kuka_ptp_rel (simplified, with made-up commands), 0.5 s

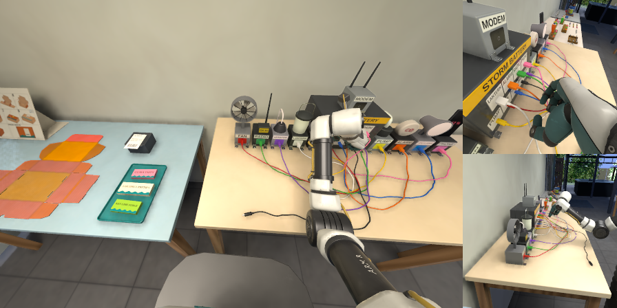R joints 41 11 87 -27 -95 85, 597 -405 148, 47 0 -88, 0 -100 0, 12, tips 17 28 107, 18 66 108, 6 43 74, -10 40 66, -22 40 60. Torso joints 333. Base. Camera 96 4 582, 67 6 -74, 8 -100 -1

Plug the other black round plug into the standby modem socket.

PTP_REL {A1 0.05, A2 -0.62, A3 0.33, A4 -0.85, A5 -0.24, A6 -0.25}
GRIP(11.7)
SET_base({forward 12.6, left -98.7, turn_left -0.20})
